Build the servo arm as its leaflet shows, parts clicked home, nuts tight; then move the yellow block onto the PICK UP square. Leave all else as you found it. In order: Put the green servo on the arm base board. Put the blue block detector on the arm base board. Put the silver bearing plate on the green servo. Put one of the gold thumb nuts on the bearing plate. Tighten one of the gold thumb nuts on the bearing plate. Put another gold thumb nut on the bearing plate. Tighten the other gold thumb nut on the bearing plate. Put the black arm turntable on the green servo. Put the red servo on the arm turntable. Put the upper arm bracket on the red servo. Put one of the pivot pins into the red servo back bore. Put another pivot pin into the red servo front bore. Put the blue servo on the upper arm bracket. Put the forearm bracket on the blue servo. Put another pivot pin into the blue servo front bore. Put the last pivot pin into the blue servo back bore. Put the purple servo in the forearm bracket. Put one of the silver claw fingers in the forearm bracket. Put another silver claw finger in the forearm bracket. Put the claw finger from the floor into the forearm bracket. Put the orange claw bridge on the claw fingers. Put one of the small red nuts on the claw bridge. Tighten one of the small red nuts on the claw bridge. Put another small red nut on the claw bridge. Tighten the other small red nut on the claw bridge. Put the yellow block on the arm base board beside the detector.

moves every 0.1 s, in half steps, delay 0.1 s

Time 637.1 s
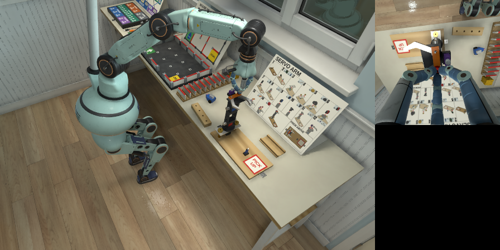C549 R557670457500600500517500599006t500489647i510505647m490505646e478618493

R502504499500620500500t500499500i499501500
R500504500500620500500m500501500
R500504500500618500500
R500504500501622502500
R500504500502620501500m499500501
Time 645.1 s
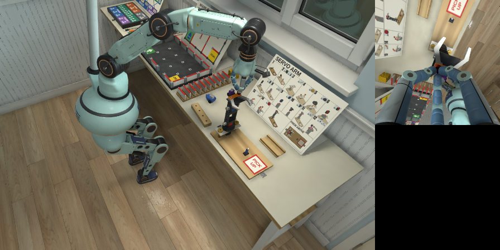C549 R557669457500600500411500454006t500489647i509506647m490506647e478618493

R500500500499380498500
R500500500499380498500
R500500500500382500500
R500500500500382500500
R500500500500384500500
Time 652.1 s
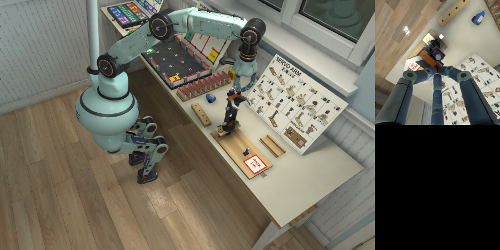C549 R557669457500600500561500579006t500489647i509506647m490506646e478618492

R500500500500390500500
R500500500500430500500
R500502500500474500500
hold
R500500500
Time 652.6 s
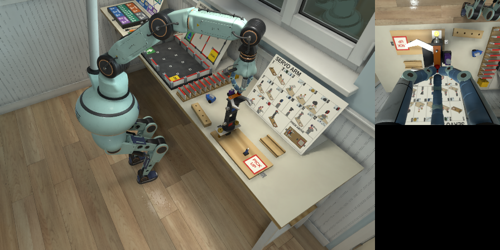C549 R557669457500600500501500600006t500489647i509506647m490506646e478618492

hold
R500506500
R500512500500508500500
R500510500500550500500
R500504500500594500500
R500504500501616502500
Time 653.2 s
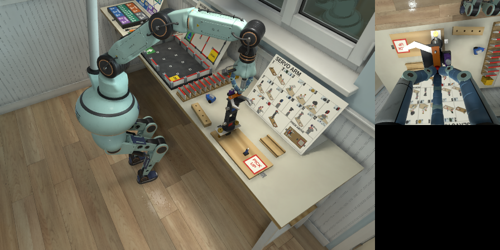C549 R557670457500600500517500599006t500489646i509506646m490506646e478618493

R500504500501618502500
R500504500500620500500
R500504500500620500500i501500500
R500504500501620502500
R502504499501620502500t500499501
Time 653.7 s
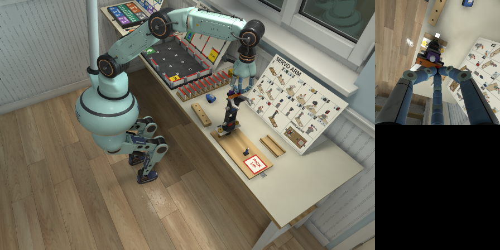C549 R557670457500600500592500540006t500490646i509506646m490506646e478617493

R500504500500620500500i500499501
R500502500500620500500t500498501
R500504500502618499500
R502504499500618500500
R500504500500620500500
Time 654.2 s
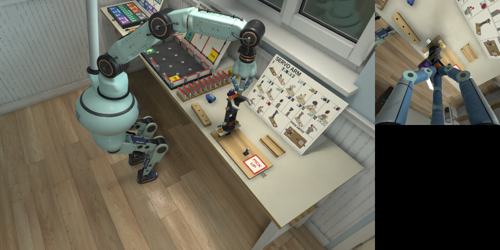C549 R557670457500600500569500427006t500488647i510504647m490506646e478617493

R500504500500620500500i500502500
R500504500500620500500t500501499
R500504500501618502500i500503500
R500504500502620501500m500499501
R500504500500620500500
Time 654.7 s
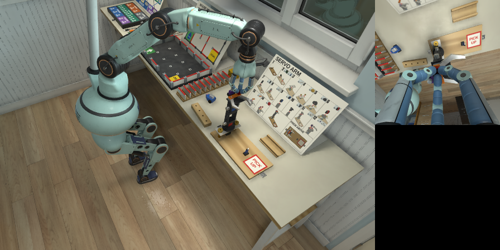C549 R557670457500600499475499403007t500488647i510504646m490506646e478618493

R500502500500620500500i500503501
R501504502500618500500
R502504499500620500500i500501500
R502502499500612500500i500499500
R500496500501570502500
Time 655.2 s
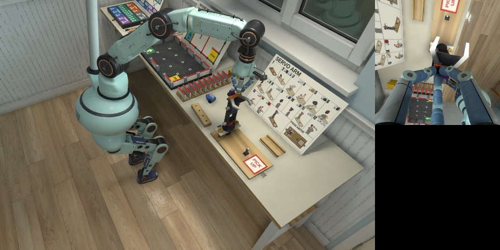C549 R557670457500600500400500491006t500489646i510507647m492506646e478617493

R500492500500516500500m498499501
R500492500500456500500m499500500
R501496502500408500500
R502500499500386500500
R500500500500382500500
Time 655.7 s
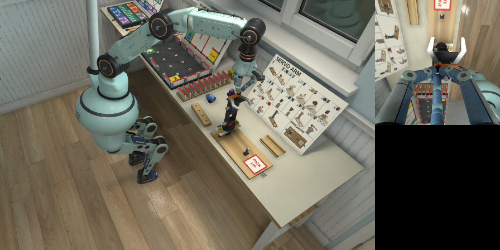C549 R557669457500600500401500486007t500489646i510506647m490505647e478618493

R500500500500380500500
R500500500499380498500
R500500500502380499500
R500500500500382500500
R500500500500382500500
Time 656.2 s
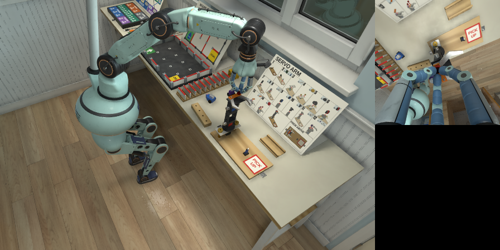C549 R557669457500600499459500409007t500489646i510506647m490505647e478618493

R500500500500380500500
R500500500500380500500
R500500500500382500500
R500500500500382500500
R500500500500382500500
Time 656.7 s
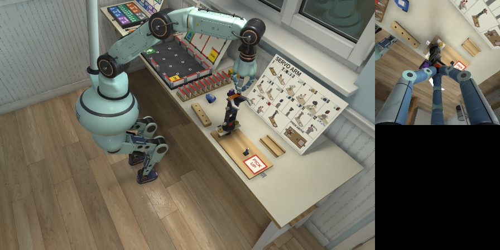C549 R557669457500600500564500423007t500489646i510506647m490505647e478618493

R500500500500382500500
R500500500500382500500
R500500500500382500500
R500500500500382500500
R500500500500382500500
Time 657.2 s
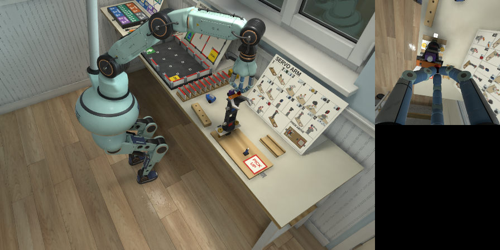C549 R557669457500600500594500535007t500489646i510506647m490505647e478618493

R500500500500382500500
R500500500500382500500
R500500500500390500500
R500500500500430500500
R500500500500476500500
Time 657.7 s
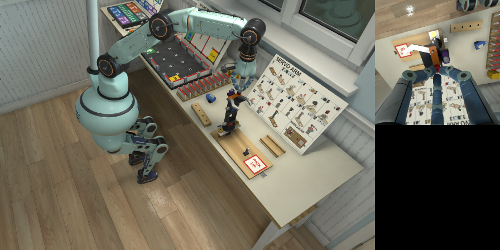C549 R557669457500600500512500599007t500489646i510506647m490505647e478618492

hold
hold
R500508500
R500514500500508500500
R500510500500550500500
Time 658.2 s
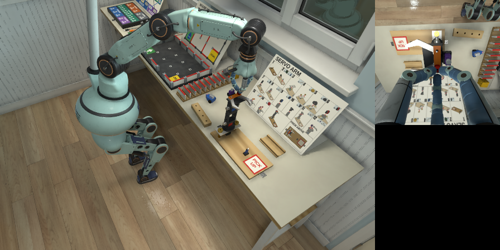C549 R557669457500600500501500600007t500489646i510506647m490505647e478618493

R500504500500594500500i500499500
R500504500500614500500m501500500
R500504500501620502500t500500501
R500504500501622502500
R500504500500620500500
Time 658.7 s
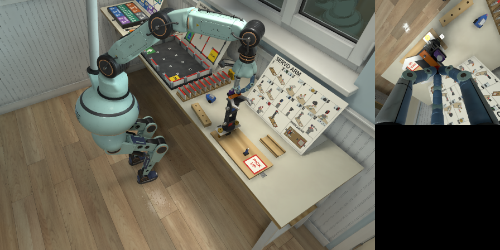C549 R557670457500600500573500568006t500489646i510505647m490506647e478618493

R500506500500618500500
R500506500500620500500i499500499
R500506500502620501500
R500504500502618501500t500498500
R502504499500620500500
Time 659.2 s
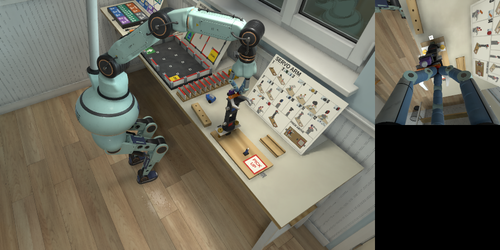C549 R557670457500600500593500464006t500490647i510505646m491506647e478617493

R501504502500620500500m500498499
R501504502500620500500
R502504499500620500500t500499501i500500501
R502504499500622500500i500501501m499498500
R500504500502618499500m499499500
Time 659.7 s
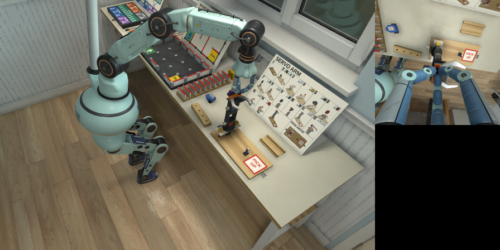C549 R557670457500600499519499402006t500488646i509505646m491506646e478617493

R501504502502618499500
R500504500501620502500i501501501
R500504500501620502500
R500504500500620500500m500500501
R500504500500620500500t500501500i501502501
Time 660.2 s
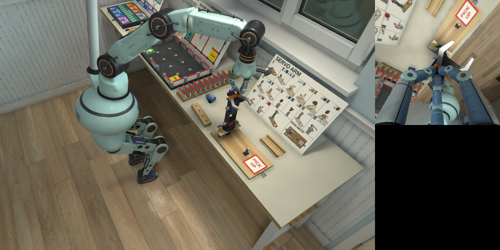C549 R557670457500600500420500440006t500488647i509505646m490505646e478617493

R502502501501610502500
R502494501501570502500m500501501
R500486500i501502501
R498486501
Ri500499500
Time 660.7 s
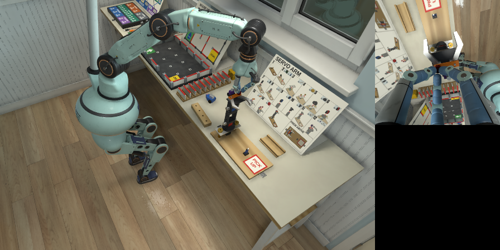C549 R557669457500600500402500522007t500489647i510506647m490505647e478618493

Rm500500499
Ri499499499
R500500500500498500500t500495499i504502499m496502499
R500500500500486500500t500491499i508505499m492505500
R500500500500470500500t500491500
R500500500500452500500
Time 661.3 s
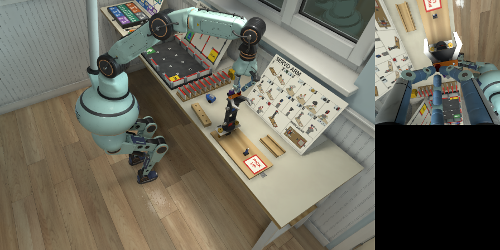C549 R557668457500600500402500518013t500485646i512507646m488507646e478618493

R500500500500436500500
R500500500500420500500
R500500500499410498500
R500500500501404498500
R500500500500402500500
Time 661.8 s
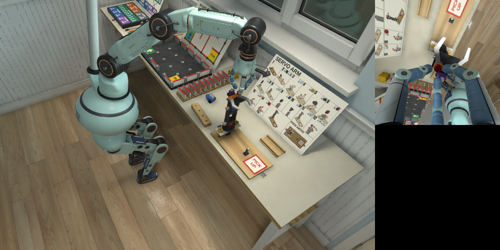C549 R557668457500600499407499463025t500479647i518511646m483510647e478618493

R502500499500402500500
R502500499500402500500
R499500498500402500500
R500500500500406500500
R500500500500418500500
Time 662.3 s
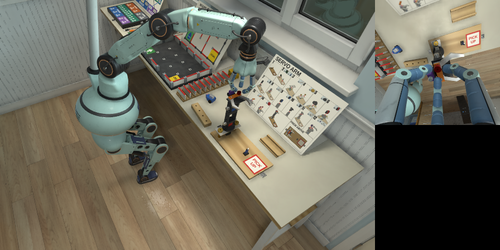C549 R557668457500600500473500404025t500479647i518511646m483510647e478618493

R500500500500432500500
R500500500500450500500
R500502500500466500500
R500510500500482500500
R500516500
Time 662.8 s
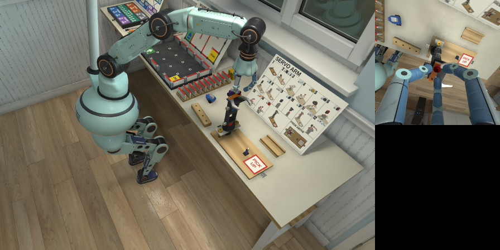C549 R557668457500600500539500408025t500479647i518511646m483510647e478618493

R500520500
R500518500500500500500
R500510500
hold
hold
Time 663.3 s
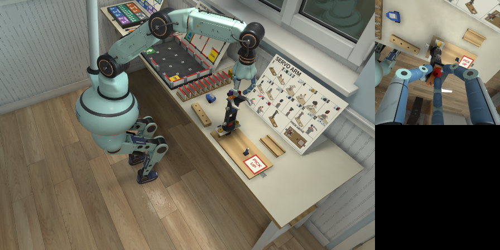C549 R557672457500600500541500409025t500479647i518511646m483510647e478617493

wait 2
Rt500506500i497498501m504497500
hold
R498500501t500506500i496498500m504497500
Rt500506500i495497500m505497500
Rt500506500i495497500m501500500
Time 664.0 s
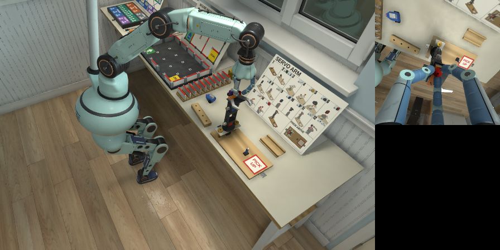C549 R556672457500600500541500409017t500485647i515509647m486508647e478617493

Rt500501500i495497500
Rt500507496i491495495m509494495
Rt500513493i485491490m517490490
R500500500500508500500t500514492i484490489m519489489
R500500500500522500500m517491490
R500500500500540500500
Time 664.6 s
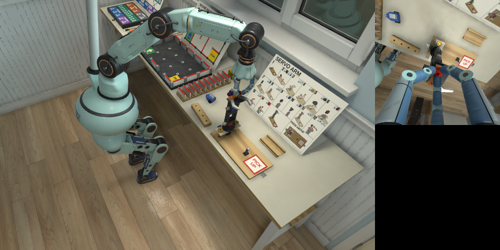C549 R556672457500600500539500408012t500488647i513508647m488506646e477617493

R502498499500558500500
R502498499500566500500
R500500500500566500500t500514493i483490489m517491490
R500500500500558500500t500516492i480489487m519489488
R500498500500544500500t500517490i478488485m521488486
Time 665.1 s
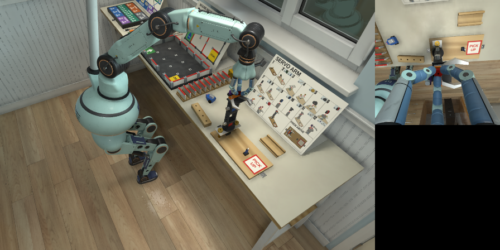C549 R557673457500600500489500401011t500488647i513507647m488507646e478617493

R500498500500528500500t500513494i483491490m515491491
hold
Rt500506497i491495495m508495496
Rt500500499i499500500m501500500
Rt500498500i502501500m498501500
Rt500496500i503502500m497502500
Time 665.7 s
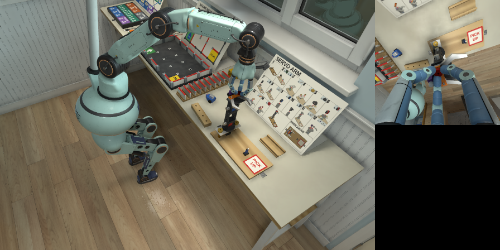C549 R557672457500600500466500406013t500487647i514507647m488507647e478617493

Rt500493499i505503499m495503499
Rt500493499m495503499
Rt500496500i502501500m497502500
hold
hold
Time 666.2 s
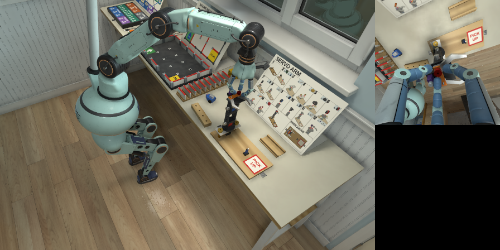C549 R557672457500600500467500406026t500479647i519510647m482511646e478617493

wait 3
R500500500500486500500
R500500500500468500500
R500500500500450500500
R500500500500438500500
R500500500500432500500
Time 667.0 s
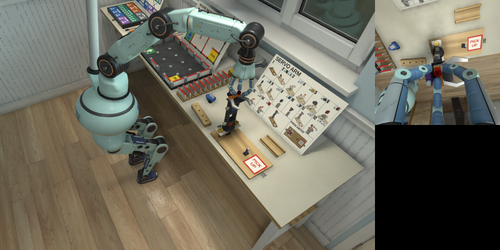C549 R557672457500600500488500401026t500479647i518510647m482511647e478617493

R500500500500436500500
R500500500500448500500
R500500500500464500500
R500500500500482500500
Rt500505500i495498500m504497500
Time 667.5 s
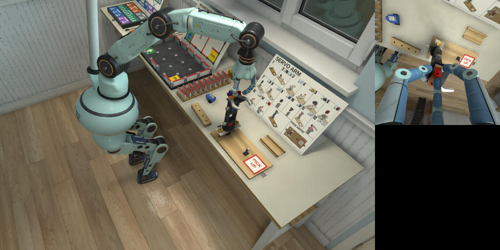C549 R557672457500600500539500408026t500479647i518510647m482511647e478617493

hold
Rt500506500i495497500m504497500
Rt500505500i495497500m505497500
Rt500505500i495497500m505498500
Rt500502499i498499499m502499499
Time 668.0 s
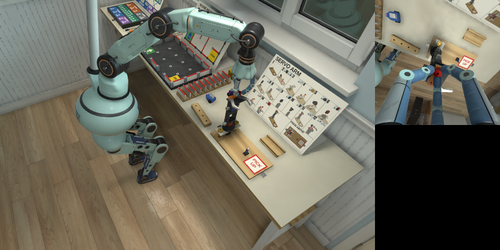C549 R557672457500600500541500409016t500485647i513508647m486508647e478617493

Rt500508496i490494494m510495494
Rt500514492i481489487m518490488
R500502500500502500500t500518489i477486483m523487484
R500500500500514500500m522488485
R500498500500530500500t500517491
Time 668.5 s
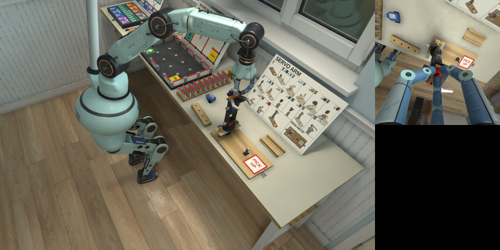C549 R556673457500600500539500408011t500487646i512507646m488506646e478617493

R500498500500550500500t500516491i478487485m521489486
R500498500500564500500
R500498500500566500500
R500500500500564500500i476490485m520486486
R500500500500552500500
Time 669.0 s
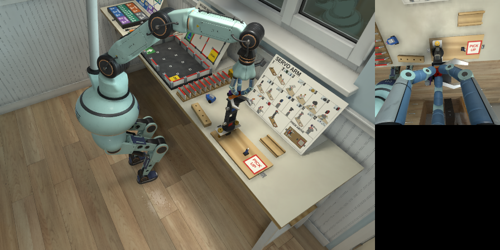C549 R557673457500600500489500401011t500488646i513503646m489510646e478617493

R500498500500536500500i476494485m518483486
R500498500500518500500
Rt500512494i481496490m515488490
Rt500504498i493499497m505495497
Rt500499500i501500500m499501500
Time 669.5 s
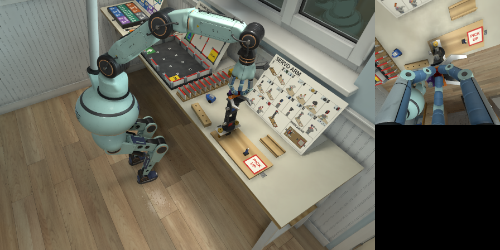C549 R557672457500600500467500406012t500487646i513503646m489510646e478617493

Rt500497500i503501500m498502500
Rt500495500i504502500m496502500
hold
Rm498501500
Rt500498500i502503500m498499500
Ri501504500m498499500
Rt500498500i500504500m498498500
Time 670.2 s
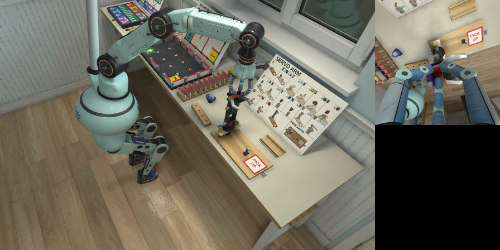C549 R557672457500600500467500406022t500482646i518505646m485512646e478617493

hold
Ri500502500m499499500
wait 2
R500500500500486500500
R500500500500468500500
R500500500500450500500
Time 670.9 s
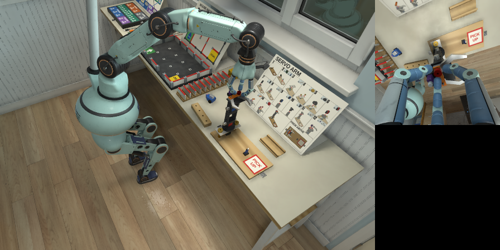C549 R557672457500600500471500404025t500480646i518510646m483510646e478617493

R500500500500438500500
R500500500500434500500
R500500500500436500500
R500500500500448500500
R500500500500464500500
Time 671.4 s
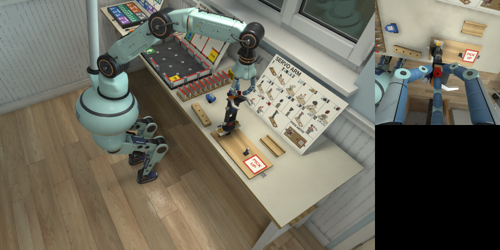C549 R557672457500600500525500403025t500480646i518510646m483510646e478617493

R500500500500482500500
Rt500504500i496498500m503498500
hold
Rm503498500
Rt500504500i496498500m504498500
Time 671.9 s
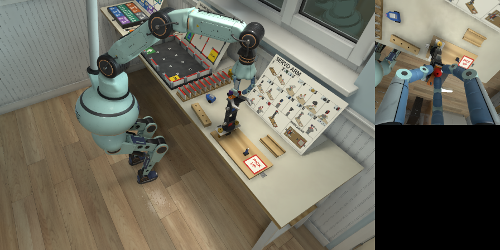C549 R557672457500600500541500409020t500482646i516509646m484509646e478617493

Ri496498500m504498500
Rt500503500i496498500m504498500
Rt500502499i496498498m504497498
Rt500509495i487493492m512492492
Rt500515491i480488486m520488486
Rt500517491i479488485m522488485
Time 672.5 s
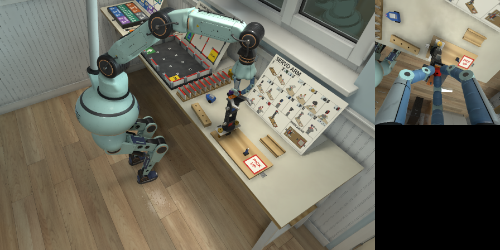C549 R557672457500600500541500409013t500485646i512507646m487507647e478617493

R500500500500502500500i480488486m520488486
R500500500500514500500
R500498500500528500500
R500498500500542500500
R500500500500550500500
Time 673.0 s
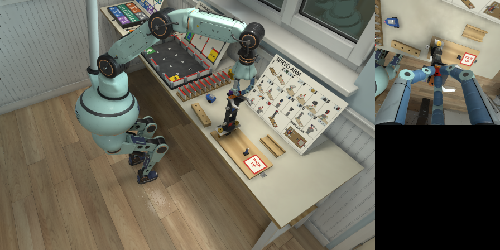C549 R557673457500600500531500405011t500486646i511507645m489508645e478617493

R500498500500544500500
R500498500500532500500t500516491m518486487
R500500500500518500500
Rt500512494i485492491m513489491
Rt500504498i494497497m505496497
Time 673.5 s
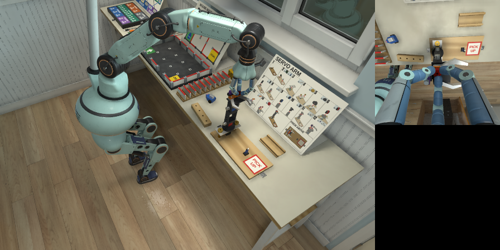C549 R557673457500600500497500400011t500486646i512506645m490508645e478617493

Rt500499500i501501500m499501500
Rt500497500i502502500m497502500
Rt500496500i503502500m497502500
hold
Rt500499500
Rt500499500m498500500
